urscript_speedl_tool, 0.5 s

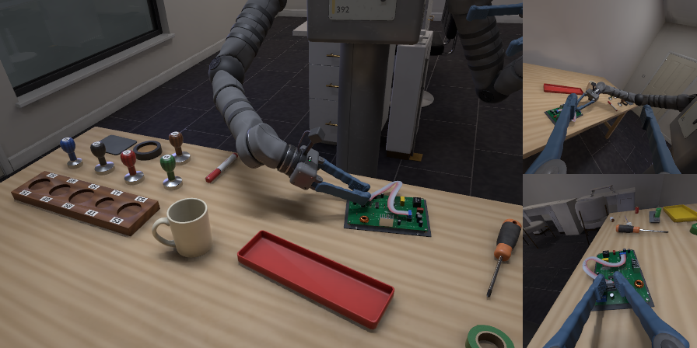R 181 538 711, 88 46 -16, -18 0 -98, 16. L 475 253 884, -97 7 -24, -25 -31 92, 124. Camera 579, -4 55 83, 100 7 0

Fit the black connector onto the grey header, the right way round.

speedl(in_tool([0.009, 0.000, -0.004, 0.00, 0.00, 0.00]), a=5) # right
rq_move(254) # right
speedl(in_tool([0.000, 0.000, 0.000, 0.00, 0.00, 0.00]), a=5) # left
rq_move(0) # left
